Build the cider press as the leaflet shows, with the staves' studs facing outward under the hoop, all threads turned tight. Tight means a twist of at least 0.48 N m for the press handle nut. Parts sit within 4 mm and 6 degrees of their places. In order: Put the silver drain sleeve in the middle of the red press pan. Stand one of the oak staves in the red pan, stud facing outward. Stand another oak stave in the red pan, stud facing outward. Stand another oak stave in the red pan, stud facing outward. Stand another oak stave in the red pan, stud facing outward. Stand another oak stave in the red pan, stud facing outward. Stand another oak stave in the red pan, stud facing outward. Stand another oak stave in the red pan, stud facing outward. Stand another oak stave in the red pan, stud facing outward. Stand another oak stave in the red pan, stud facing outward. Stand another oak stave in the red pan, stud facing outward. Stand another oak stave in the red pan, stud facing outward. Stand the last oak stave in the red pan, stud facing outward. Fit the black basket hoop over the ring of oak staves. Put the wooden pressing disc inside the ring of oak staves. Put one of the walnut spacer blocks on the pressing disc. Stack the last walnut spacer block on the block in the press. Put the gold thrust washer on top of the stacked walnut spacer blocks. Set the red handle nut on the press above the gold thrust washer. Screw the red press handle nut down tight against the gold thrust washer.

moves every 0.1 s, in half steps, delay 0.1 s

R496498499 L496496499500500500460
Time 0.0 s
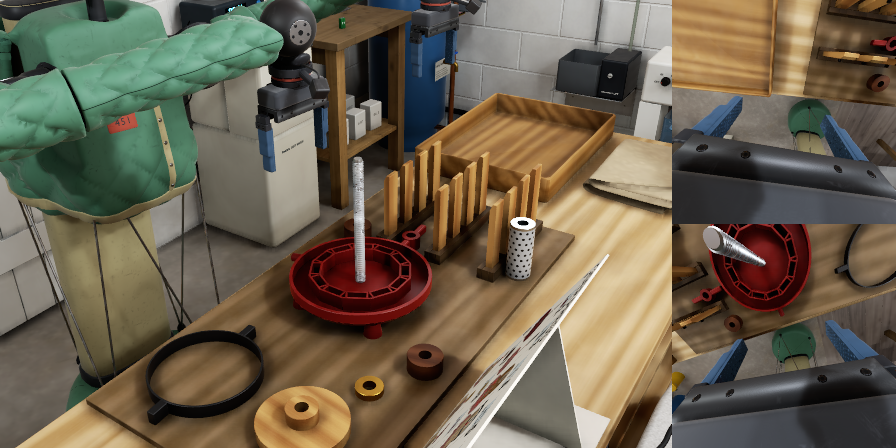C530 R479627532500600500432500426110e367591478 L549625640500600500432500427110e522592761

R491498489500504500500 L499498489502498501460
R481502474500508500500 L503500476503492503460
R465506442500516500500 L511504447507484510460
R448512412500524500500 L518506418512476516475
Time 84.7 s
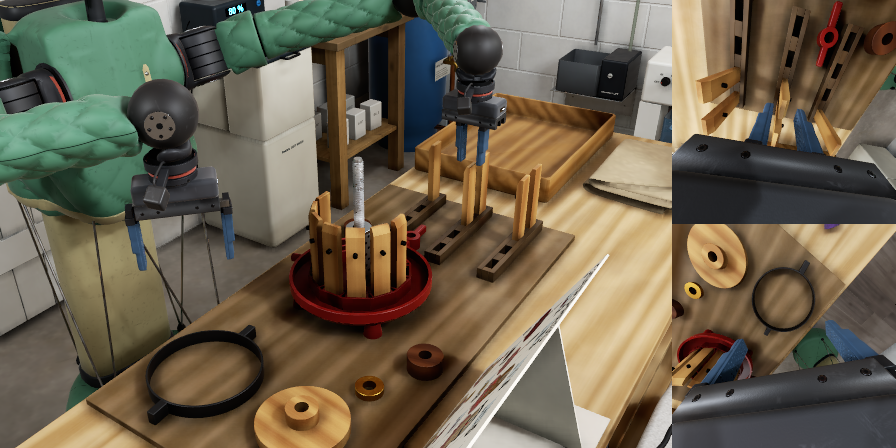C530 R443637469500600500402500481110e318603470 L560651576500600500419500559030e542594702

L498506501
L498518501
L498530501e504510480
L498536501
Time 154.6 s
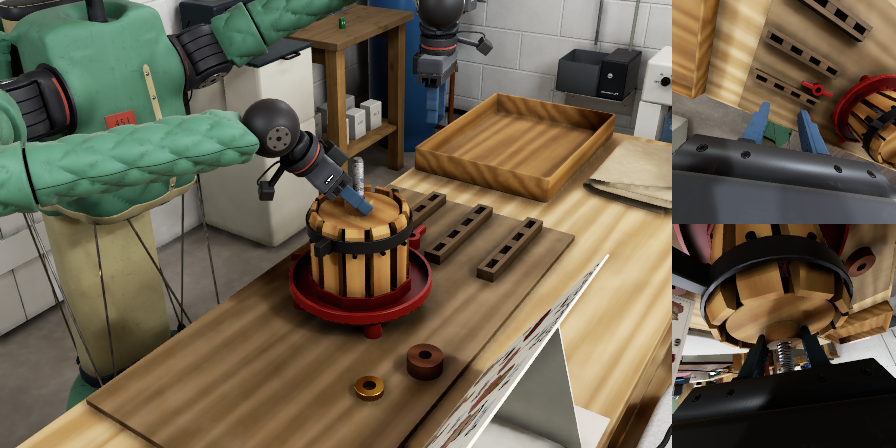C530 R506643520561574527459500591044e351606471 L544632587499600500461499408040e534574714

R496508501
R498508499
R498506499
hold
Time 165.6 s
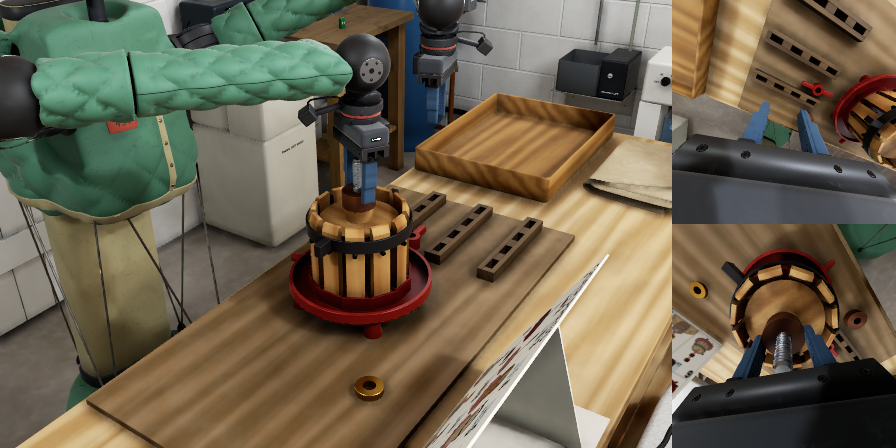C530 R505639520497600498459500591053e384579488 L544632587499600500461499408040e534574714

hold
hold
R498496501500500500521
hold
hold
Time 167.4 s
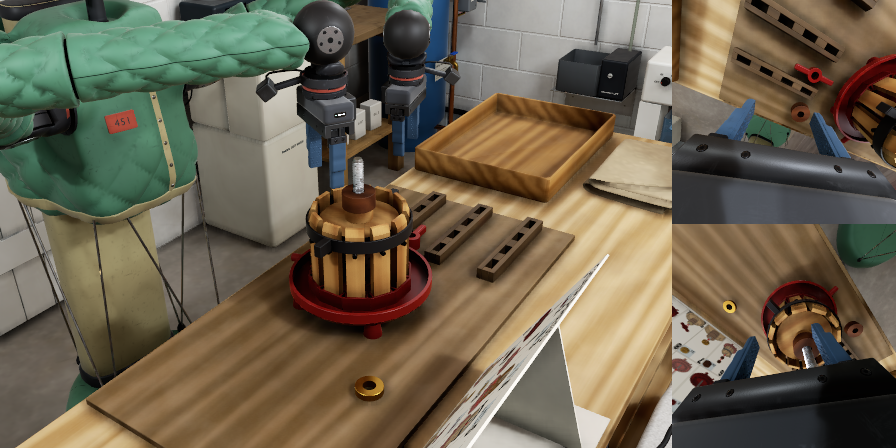C530 R488624500498600499459500591074e363576482 L526647581500600500461500408078e535574706

R407518402501500498500e418536466 L439550482
R411516405e423534471 L440548483
R411518404e424536476 L442552483
R415518405502500499500e431534480 L451554484
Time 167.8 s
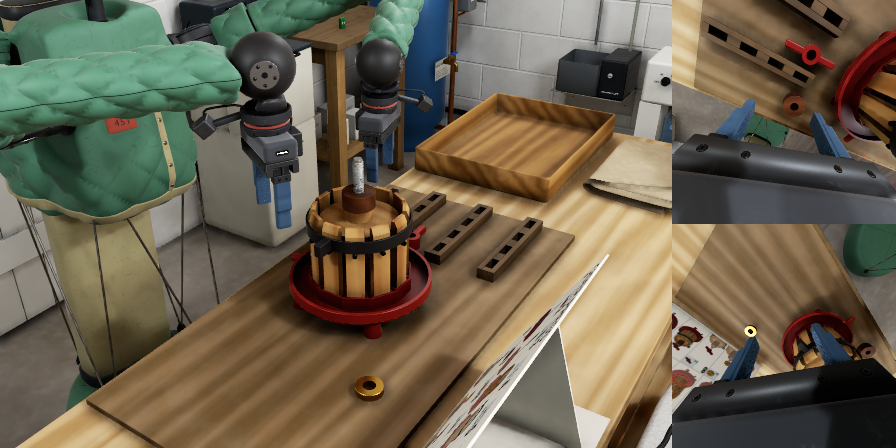C530 R471627482499600499459501591074e347580477 L515657577500600500461500408078e536574701

R423518413 L456558487
R434512427 L462558489
R452508451 L471554492
R470504468 L484550497
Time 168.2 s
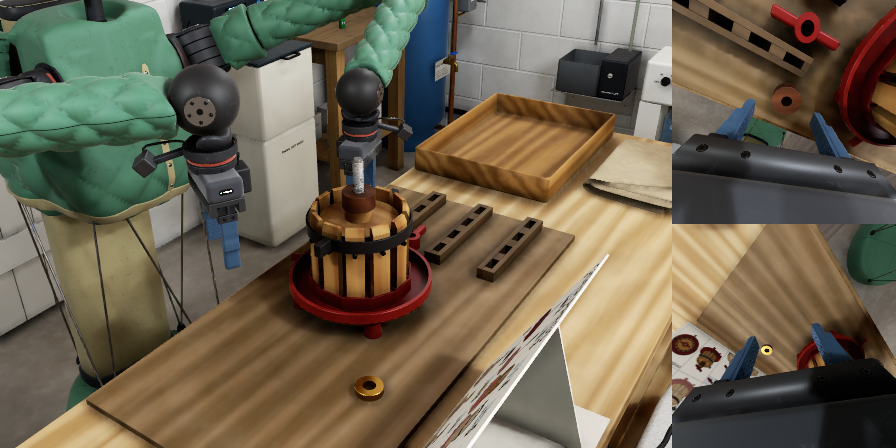C530 R455632463500600501459500591074e328587473 L506671574500600500461501408078e538578691

R485500485 L493542502e506520473
R494496498 L497532503
L496522501
L496516501
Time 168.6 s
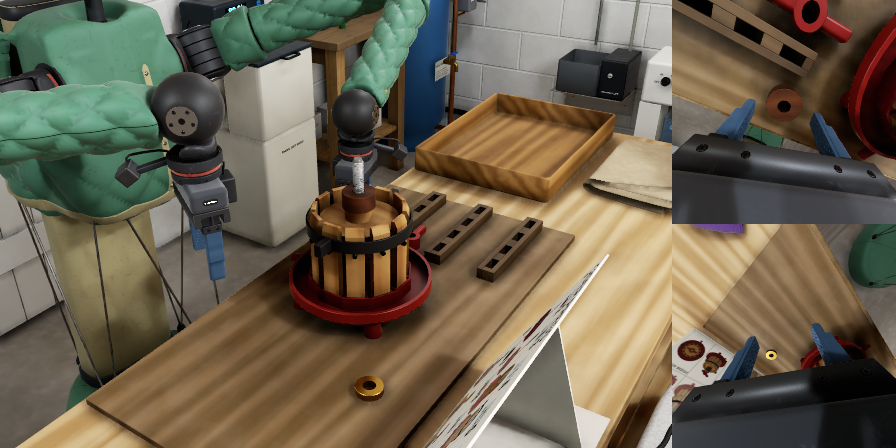C530 R453632461500600500459500591074e327588473 L505678574500600500461500408078e538580689

R499498502 L498510501
hold
hold
hold
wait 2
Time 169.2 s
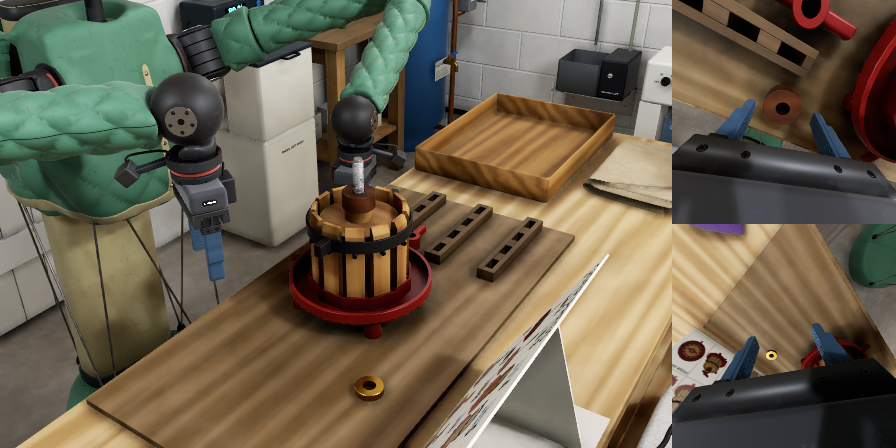C530 R453632461500600500459500591074e326588473 L504681574500600500461500408078e539582688

R502496507
hold
R502496507
hold
hold
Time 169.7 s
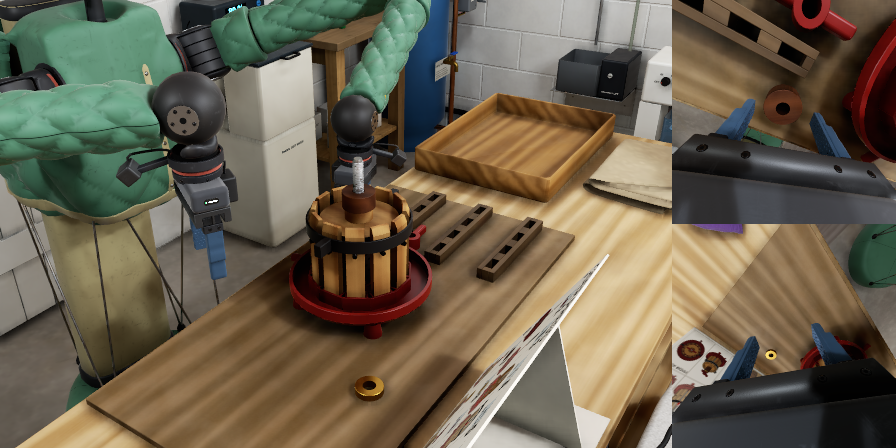C530 R453632462500600500459500591074e327588473 L504681574500600500461500408078e539582688

hold
L501504504
L501512504
L501520504
L499524502
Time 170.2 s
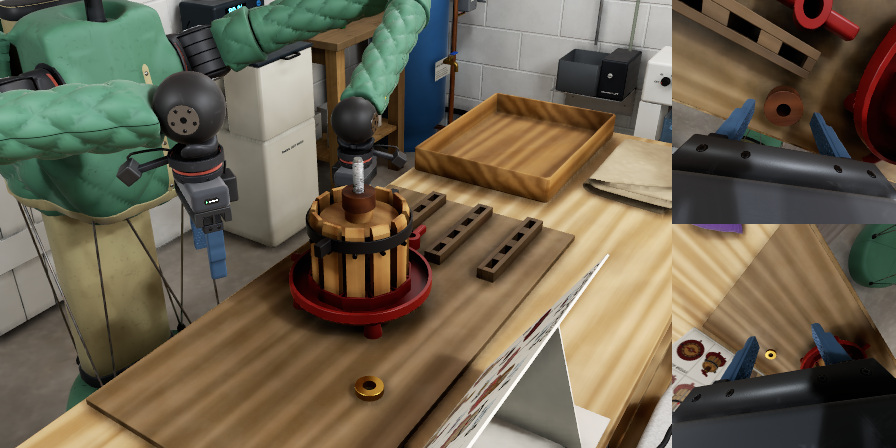C530 R453632462500600500459500591074e327588473 L505682574500600500461500408078e539583687

L499522502
L499516502500500500460
L499506502500500500460
L499500504500500500460
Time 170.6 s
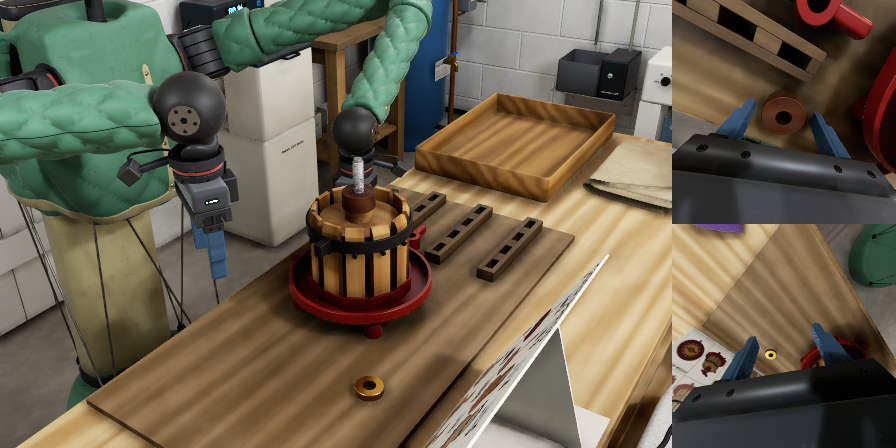C530 R453632462500600500459500591074e327588473 L505687574500600500461500408078e540585686

L499498504500500500460
L499498502500500500460
L499498502500500500490
L499496502498500499490
L499480502498500499490e498494493
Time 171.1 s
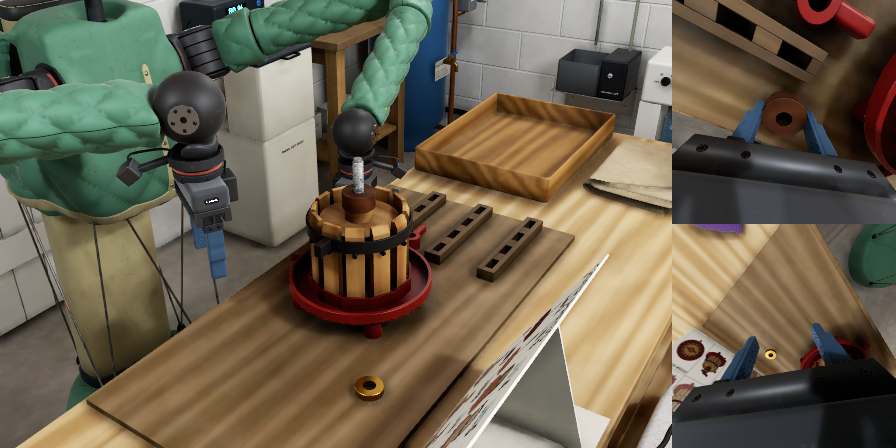C530 R453632462500600500459500591074e327588473 L505687574500600501461501408054e540585686

L501458498500500500500e494484492
L499426483e490472485
L499400466e486466475
L499384452e483460466
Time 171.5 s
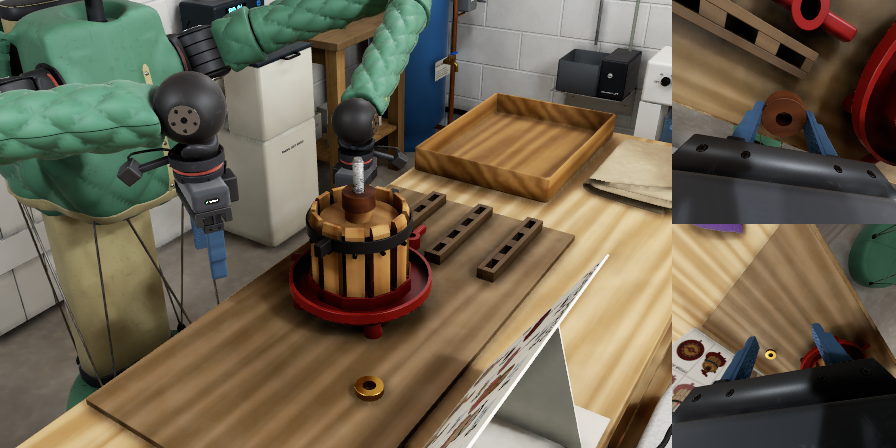C530 R453632462500600500459500591074e327588473 L505676571500600500461500408054e537578686

L499384446e481460457
R499496502 L498382441e478458452
L500380442e477460450
L499382439e474462445
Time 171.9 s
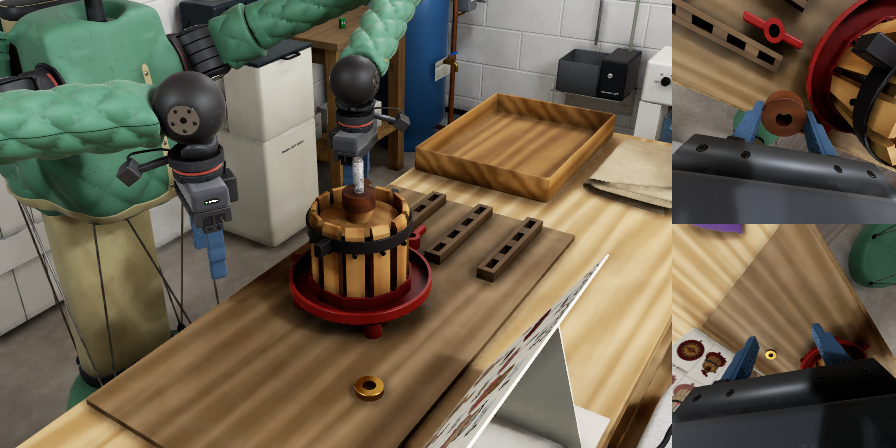C530 R453632462500600500459500591074e327588473 L505655561500600500461500408054e534571681

L499388437e474466438
L500388429e471468429
L501396425e470474423
L498402420e466476415
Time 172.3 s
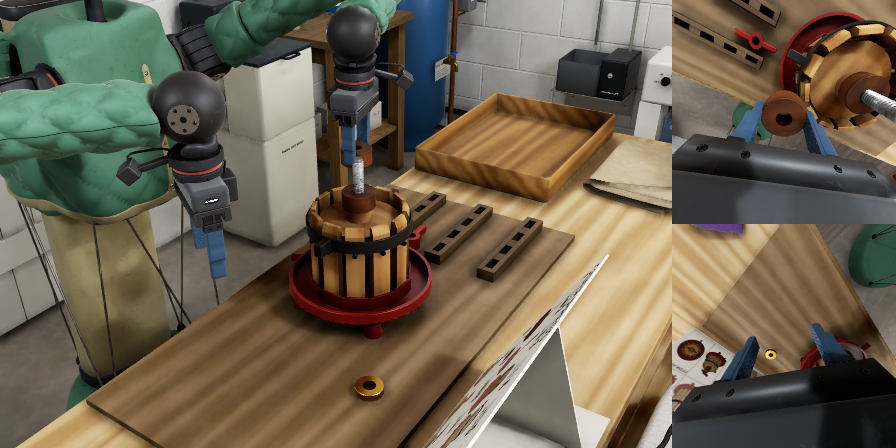C530 R453632462500600500459500591074e327588473 L505628544500600501461500408054e526559667

L498412420e465480411
L498434420
L499460423
L502496442
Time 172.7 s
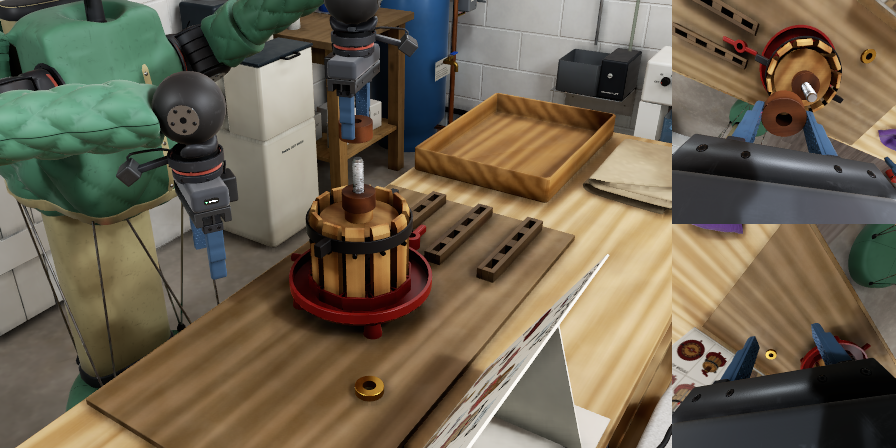C530 R453632462500600500459500591074e327588473 L504613529500600501461500408054e520555655

L501520467
L501528490
L500520500e500516477
L499508504
